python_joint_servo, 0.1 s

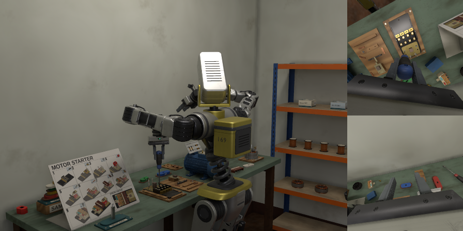R joints 134 73 -111 125 -109 69 56, 484 -291 424, 78 0 -62, 0 -100 0, 50. L joints 98 8 -106 87 -76 81 -141, 412 -11 191, -9 6 -99, 60 80 -1, 32. Torso joints 471. Base. Camera -972 1449 717, 65 -75 -14, -75 -66 0
right.servo_j([2.340, 1.268, -1.936, 2.173, -1.898, 1.196, 0.979])
right.gripper.move(0.050)
left.servo_j([1.719, 0.140, -1.845, 1.511, -1.331, 1.409, -2.464])
left.gripper.move(0.032)
torso.move(0.471)
base.move(0.000, 0.000, 0.000)

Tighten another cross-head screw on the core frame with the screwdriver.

left.servo_j([1.729, 0.156, -1.842, 1.517, -1.307, 1.398, -2.243])
left.gripper.move(0.023)
